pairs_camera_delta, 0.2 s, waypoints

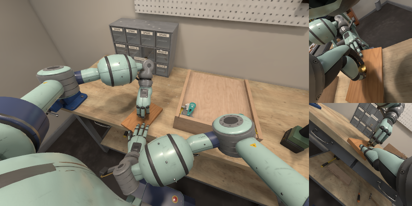R -75 203 564, 3 46 89, 12 -88 46, 30, tips 56 104 74, 27 144 96, 4 154 102, -17 145 97. L -59 46 615, 0 67 74, 6 -74 67, 26, tips 14 -23 124, 24 -65 126, 6 -64 126, -10 -40 66. Camera 534, 0 -67 -74

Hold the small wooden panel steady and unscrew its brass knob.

R: position x=+0 y=+5 z=+4 rotation rx=-2.8 ry=-0.4 rz=+0.0 grip=-15 thumb thumb_x=+0 thumb_y=+0 thumb_z=+0 index index_x=+0 index_y=+0 index_z=+0 middle middle_x=+0 middle_y=-21 middle_z=+19 ring ring_x=+0 ring_y=+0 ring_z=+0 | L: position x=+1 y=-1 z=+1 rotation rx=-0.2 ry=-10.7 rz=-12.5 grip=-18 thumb thumb_x=+3 thumb_y=-28 thumb_z=-8 index index_x=-2 index_y=+9 index_z=-3 middle middle_x=+0 middle_y=+9 middle_z=-4 ring ring_x=+0 ring_y=+0 ring_z=-3
